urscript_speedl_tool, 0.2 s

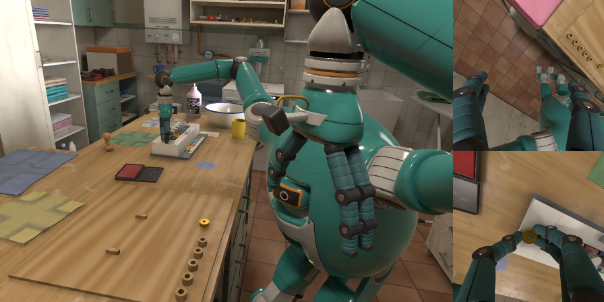R -225 404 1143, 0 100 0, -29 0 96, 15, tips 0 -17 145, 12 15 146, -12 16 146. L 113 193 322, 0 100 0, -46 0 89, 126, tips 0 75 145, 12 -74 147, -12 -74 147. Base. Camera 485, 2 36 93, 100 -5 0

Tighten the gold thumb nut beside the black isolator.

speedl(in_tool([0.002, -0.001, 0.000, 0.00, 0.02, 2.11]), a=5) # right
rq_move(254) # right
set_thumb([0.000, 0.000, 0.000]) # right
set_index([0.000, 0.000, 0.000]) # right
set_middle([0.000, 0.000, 0.000]) # right
speedl(in_tool([0.000, 0.000, 0.000, 0.00, 0.00, 0.00]), a=5) # left
rq_move(0) # left
set_thumb([0.000, 0.000, 0.000]) # left
set_index([0.000, 0.000, 0.000]) # left
set_middle([0.000, 0.000, 0.000]) # left
set_base([0.000, 0.000, 0.00])
